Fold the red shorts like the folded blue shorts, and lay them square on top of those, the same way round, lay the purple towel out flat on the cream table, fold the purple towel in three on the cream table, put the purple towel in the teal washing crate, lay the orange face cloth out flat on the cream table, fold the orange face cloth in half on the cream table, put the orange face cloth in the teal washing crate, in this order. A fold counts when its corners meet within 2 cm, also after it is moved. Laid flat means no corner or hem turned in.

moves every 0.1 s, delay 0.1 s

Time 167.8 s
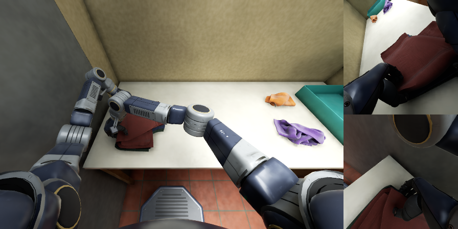C553 R429638321517599501402517493041t515519625i521574625m504574625r487574621l473576609e520584304 L426638368484599499402484493040t515481625i521426625m504426626r487426622l472424609e409598296 E500552

R503483499500500505500 L502484499
R505482498500500506500 L502482499
R510482498499500506500 L505482499
R514484497499500506500 L508483498
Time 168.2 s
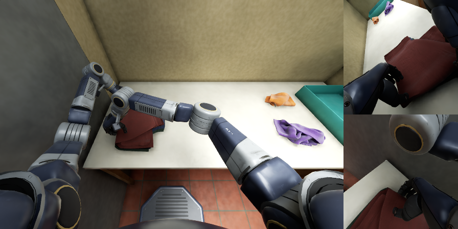C553 R431630321509600501401509493041t515519625i521574625m504574625r487574621l473576609e527584307 L427631368484599500402484493040t515481625i521426625m504426626r487426622l472424609e408596297 E500552

R516487497499500506500 L510485499
R516490497499500505500 L510488499
R513493497500500503500 L508491499
R509495498500500502500 L505493499
